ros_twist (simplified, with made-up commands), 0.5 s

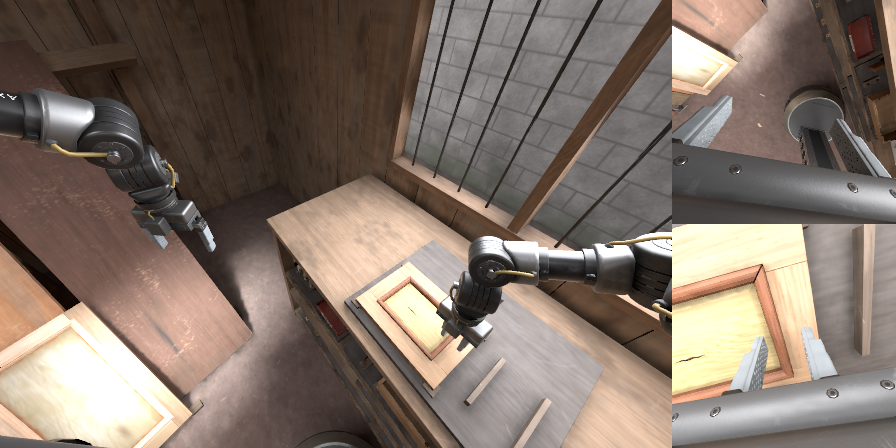R 416 -279 77, -7 -6 -100, -76 -64 10, 39. L 495 393 301, 0 0 -100, 0 -100 0, 110. Base. Camera 132 6 759, 71 6 -70, 8 -100 0

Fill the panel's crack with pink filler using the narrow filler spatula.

right_twist: {linear: {x: -0.177, y: -0.147, z: 0.001}, angular: {x: 0.08, y: 0.01, z: -0.53}}
right_gripper: {position: 0.052}
left_twist: {linear: {x: 0.000, y: 0.000, z: 0.000}, angular: {x: 0.00, y: 0.00, z: 0.00}}
left_gripper: {position: 0.110}
cmd_vel: {linear: {x: 0.000, y: 0.000}, angular: {z: 0.000}}
